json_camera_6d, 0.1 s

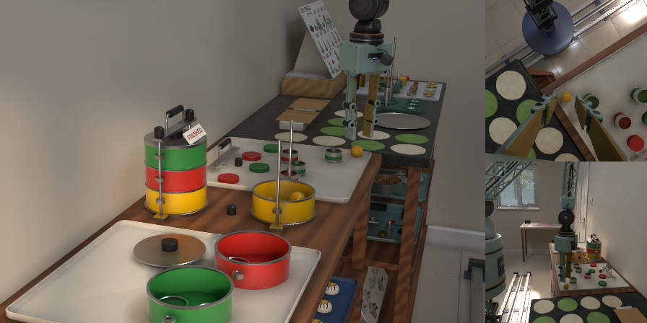R 321 -89 1835, -2 95 31, -85 15 -50, 48. Camera 573, 2 -95 -31
{"arm": {"position": [0.321, -0.089, 1.835], "rotation": [0.518, 0.275, -0.810, -0.855, 0.148, -0.497], "gripper": 0.048}}

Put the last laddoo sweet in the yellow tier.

{"arm": {"position": [0.321, -0.089, 1.835], "rotation": [0.518, 0.276, -0.809, -0.855, 0.148, -0.497], "gripper": 0.048}}
